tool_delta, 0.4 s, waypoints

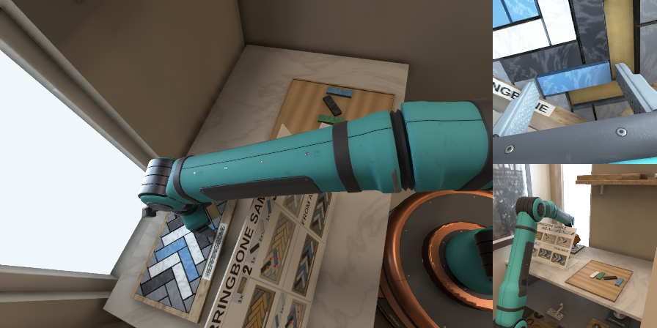R -205 612 175, 0 100 0, -48 1 88, 88. Base. Camera 649, -13 88 47, 99 14 0

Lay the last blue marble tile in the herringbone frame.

R450524464500500506493 B500500500
